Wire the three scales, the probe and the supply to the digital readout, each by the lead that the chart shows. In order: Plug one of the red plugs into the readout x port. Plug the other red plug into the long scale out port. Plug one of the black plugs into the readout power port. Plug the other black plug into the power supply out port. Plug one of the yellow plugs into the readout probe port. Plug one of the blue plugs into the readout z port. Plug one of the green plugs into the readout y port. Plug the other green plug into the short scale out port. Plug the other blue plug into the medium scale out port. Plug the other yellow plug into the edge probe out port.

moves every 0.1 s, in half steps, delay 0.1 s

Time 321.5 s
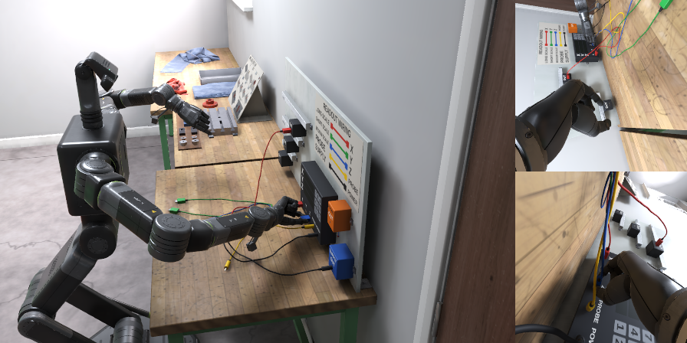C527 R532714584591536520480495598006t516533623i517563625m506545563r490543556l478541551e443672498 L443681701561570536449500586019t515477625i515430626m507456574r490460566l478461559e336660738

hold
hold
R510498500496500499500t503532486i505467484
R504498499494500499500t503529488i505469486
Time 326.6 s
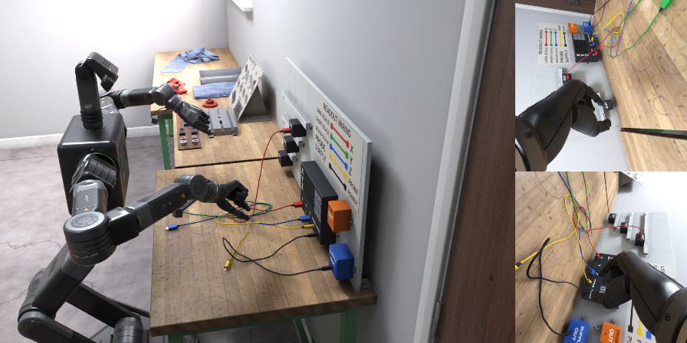C527 R486688553573568496506499600019t515523624i515571625m507543574r490540566l478539559e402656471 L443681701561571536449500586019t515477625i515430626m507456574r490460566l478461559e335660738

R454476451499514506500
R464478461499512504500
R480486476
R494494489500504502500
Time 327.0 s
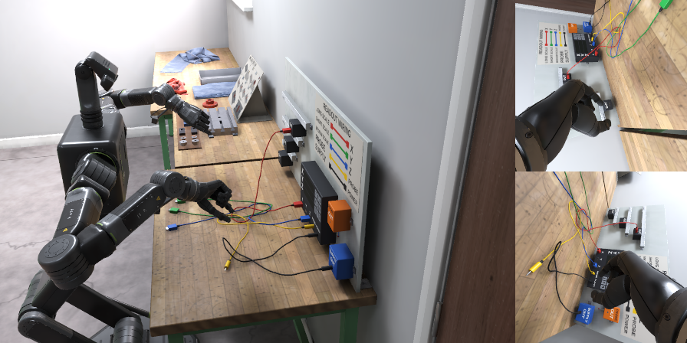C527 R475682542571570490515500599019t515523624i515571625m507543574r490540566l478539559e389669470 L443681701561571536449500586019t515477625i515430626m507456574r490460566l478461559e335660738

hold
hold
hold
R502500500
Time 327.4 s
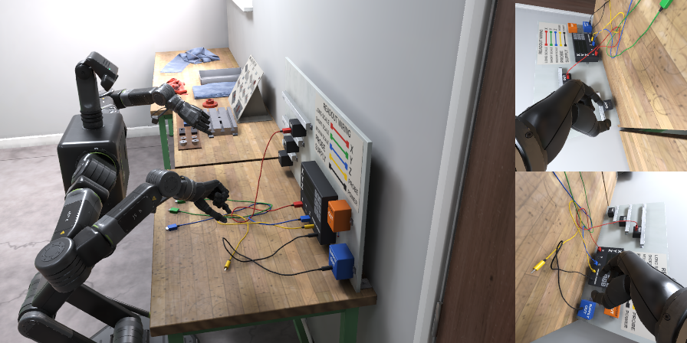C527 R474682541570571488517500599019t515523624i515571625m507543574r490540566l478539559e388670470 L443681701561571536449500586019t515477625i515430626m507456574r490460566l478461559e336660738

hold
R504500501
R506500501
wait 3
B500499500
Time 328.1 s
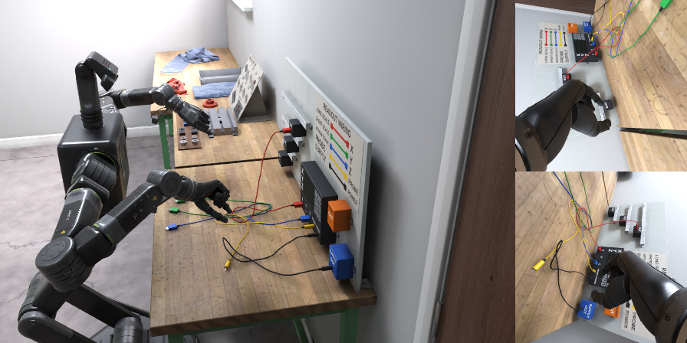C527 R474682541570571488517500599019t515523624i515571625m507543574r490540566l478539559e388669470 L444681701561571536449500586019t515477625i515430626m507456574r490460566l478461559e335660738

B497490500
R502500500 B494476501
B491464501
B491463501
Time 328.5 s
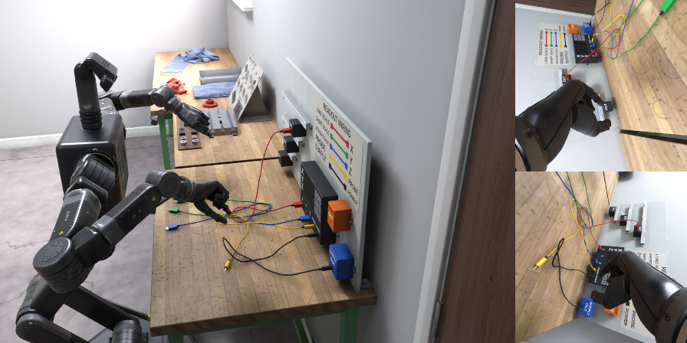C527 R474681536570570488516501599019t515523624i515571625m507543574r490540566l478539559e388669465 L443682697561571536449501586019t515477625i515430626m507457574r490460566l478461559e335660734

B492471500
hold
hold
hold
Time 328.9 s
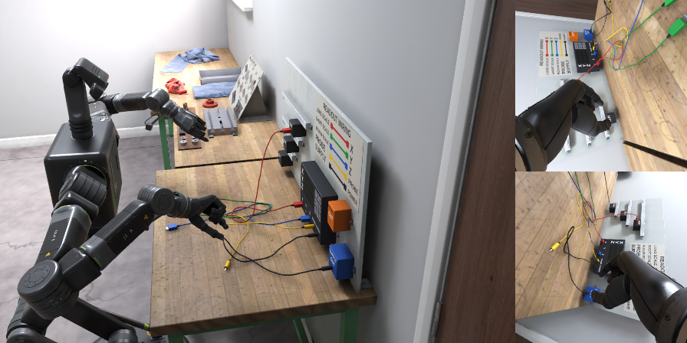C527 R473683521570571489516498599019t515523624i515571625m507543574r490540566l478539559e387669453 L442680682561570537449499586019t515477625i515429626m507456574r490460566l478461559e334660721

hold
hold
hold
hold
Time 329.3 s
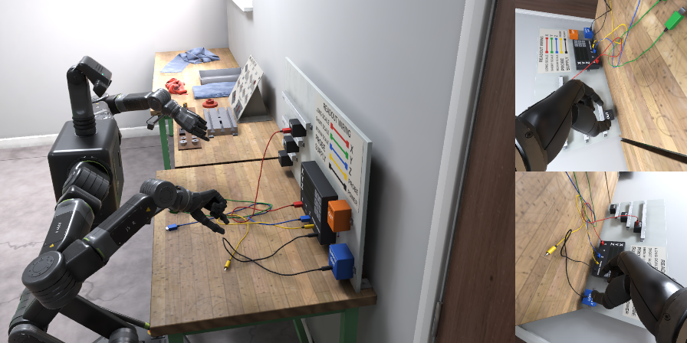C527 R473682526570571488516500599019t515523624i515571625m507543574r490540566l478539559e387669454 L442682686561571536449500586019t515477625i515429626m507456574r490460566l478461559e334660722

hold
hold
hold
hold
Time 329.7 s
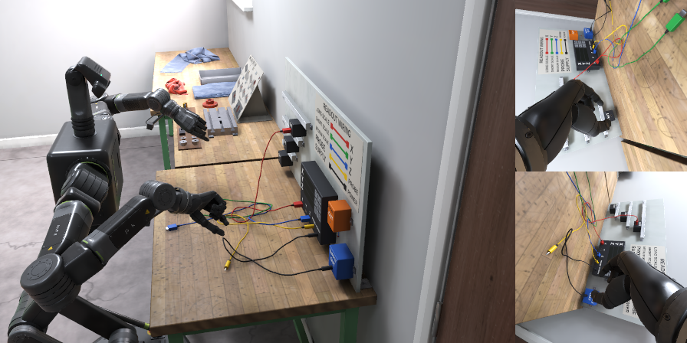C527 R473682525570571489516500599019t515523624i515571625m507543574r490540566l478539559e387669454 L442681686561571536449500586019t515477625i515429626m507456574r490460566l478461559e334660722

hold
L503502494497500504500
L504506490493498507500
L507512485488496512500
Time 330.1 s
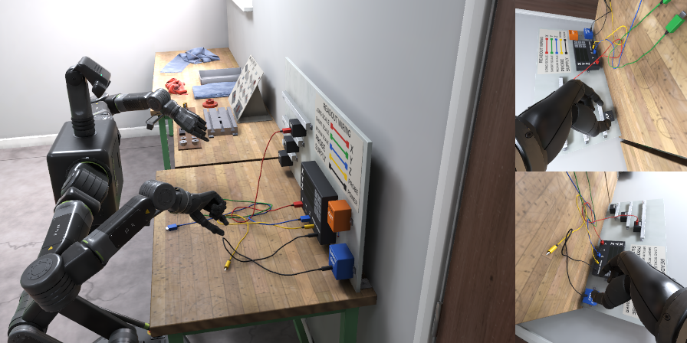C527 R473682525570571489516500599019t515523624i515571625m507543574r490540566l478539559e387669454 L442682685560572535449500586019t515477625i515429626m507456574r490460566l478461559e334660722

L508516477485494518500
L508520469479494525500
L507524463477490528500
L506528456476488534500
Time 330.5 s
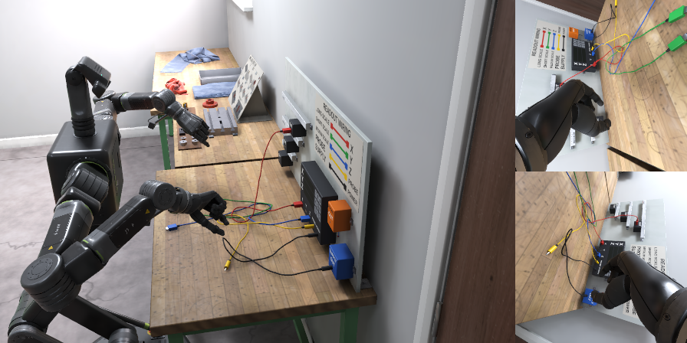C527 R473682525570571489516500599019t515523624i515571625m507543574r490540566l478539559e387669454 L443686680548583528445504583019t515477625i515429626m507456574r490460566l478461559e341658724

L505528450475484540500
L501528445474482546500
Re500498500 L498530443477478551500e585478503
L492530440480474553500e592474496
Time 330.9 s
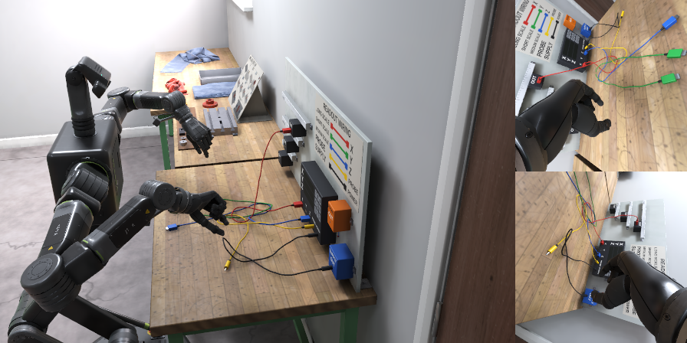C527 R473682525570571489516500599019t515523624i515571625m507543574r490540566l478539559e387669454 L442692669519597515435501576019t515477625i515429626m507456574r490460566l478461559e355655726

L489526437486470556500e597470489
L487526437492466559500e602470483
L482522438499462561500e606468476
L480518440507458562500e610466464
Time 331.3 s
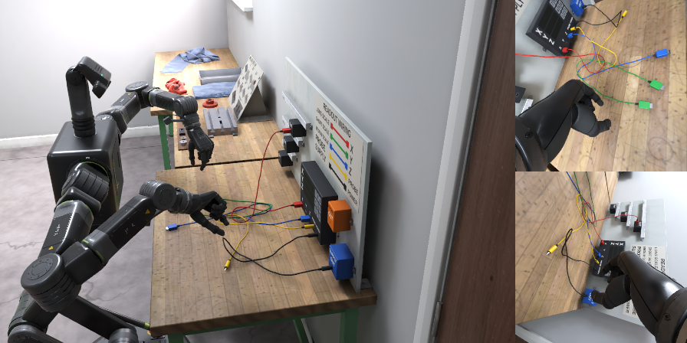C527 R473682525570571488516500599019t515523624i515571625m507543574r490540566l478539559e387669454 L438698655476597506424478561019t515477625i515429626m507456574r490460566l478461559e375650725

L478516441516454560500e607466458
L477514443525452555500e604464449
L477512447532452550500
L476510453541452546500
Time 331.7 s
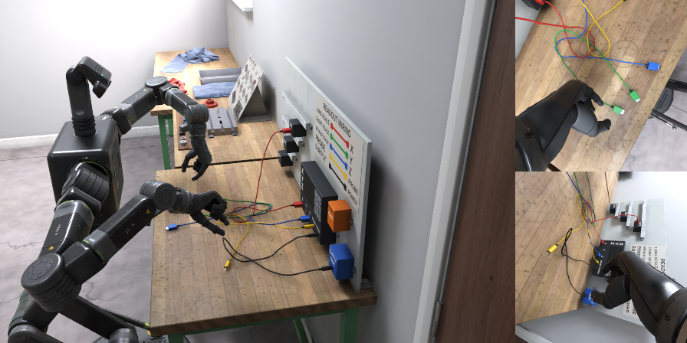C527 R473682525570571489516500599019t515523624i515571625m507543574r490540566l478539559e387669454 L432701643438579503426441531019t515477625i515429626m507457574r490460566l478461559e397643717

L477508457548450539500
L478506462556452530500
L480506466559454523500
L483504471560458515500
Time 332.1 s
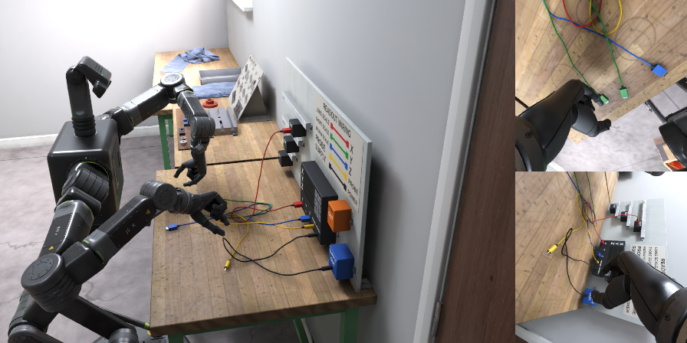C527 R473682525570571489516500599019t515523624i515571625m507543574r490540566l478539559e387669454 L426702634419559502442421482019t515477625i515429626m507457574r490460566l478461559e416636701

L484502475563460509500
L485500479562464503500
L487500481562468497500e542484410
L489498484559474490500e535490415
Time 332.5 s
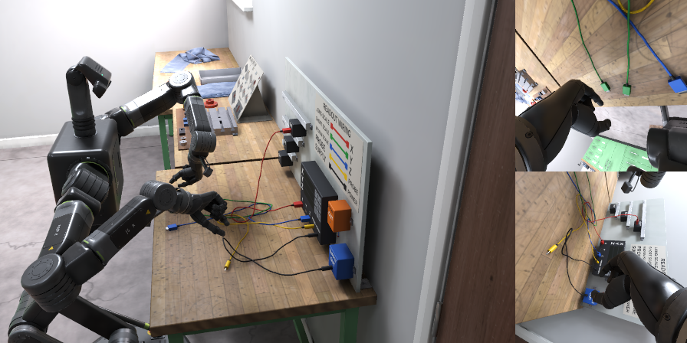C527 R473682525570571489516500599019t515523624i515571625m507543574r490540566l478539559e387669454 L423702629415553504458436435019t515477625i515429626m507456574r490460566l478461559e428630683

L490496486557478488500e529490418
L494494489551480485500e522490423
L494496491545484486500e516492434
L495494493539488485500e511492439
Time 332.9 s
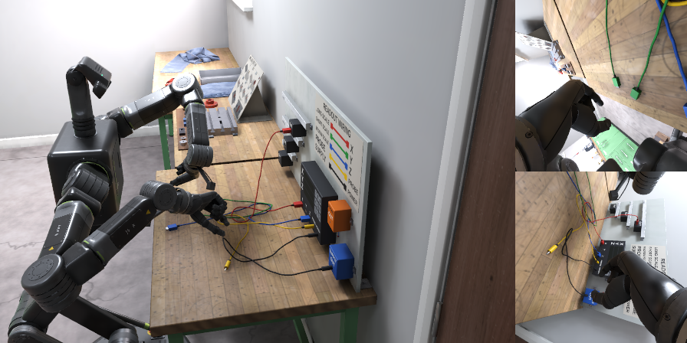C527 R473682525570571489516500599019t515523624i515571625m507543574r490540566l478539559e387669454 L421702626419557512466470411019t515477625i515429626m507457574r490460566l478461559e434628666

L495494493535492486500
L497494495528494489500e507500459
L499496496520496491500
L498498498513496494500
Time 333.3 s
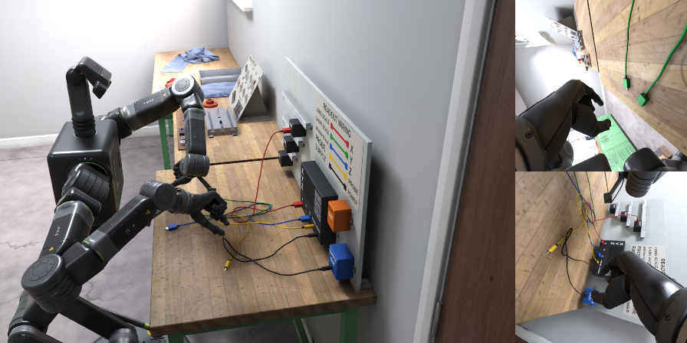C527 R473682525570571489516500599019t515523624i515571625m507543574r490540566l478539559e387669454 L421701625423561521470495405019t515477625i515429626m507457574r490460566l478461559e436627655

L500498500507498495500
L500498502
hold
hold
hold
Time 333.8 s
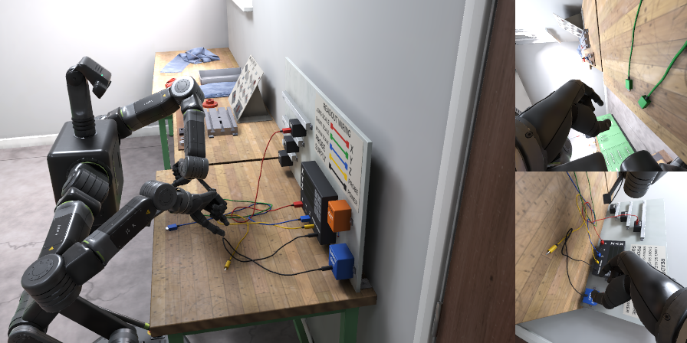C527 R473682525570571489516500599019t515523624i515571625m507543574r490540566l478539559e387669454 L421701625425562523471500404019t515477625i515429626m507457574r490460566l478461559e436627652

hold
hold
L500500502
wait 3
L500524502
L501548504e516546499
L499552504e518556501
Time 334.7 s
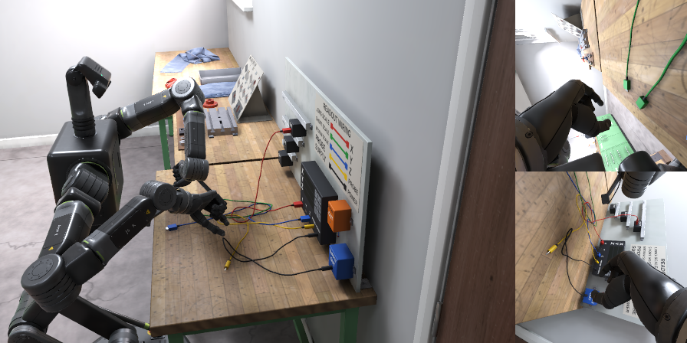C527 R473682525570571489516500599019t515523624i515571625m507543574r490540566l478539559e387669454 L421704625425562523471500404019t515477625i515429626m507456574r490460566l478461559e437628652

L500538502500500500500e514548502
L500520502e508530501
L500506502
hold
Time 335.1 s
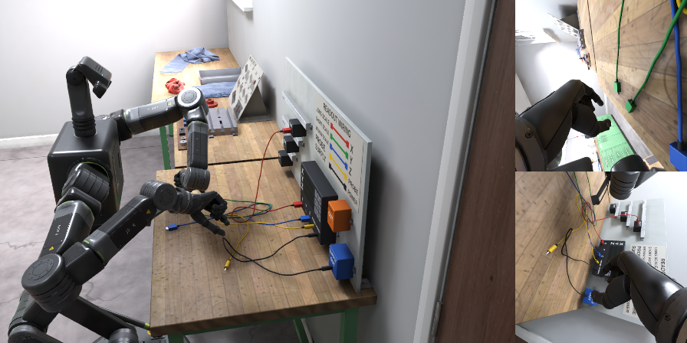C527 R473682525570571489516500599019t515523624i515571625m507543574r490540566l478539559e387669454 L421711625425561523471500404019t515477625i515429626m507457574r490460566l478461559e440637653

hold
L500520502
L502542502
L502556502e511556496
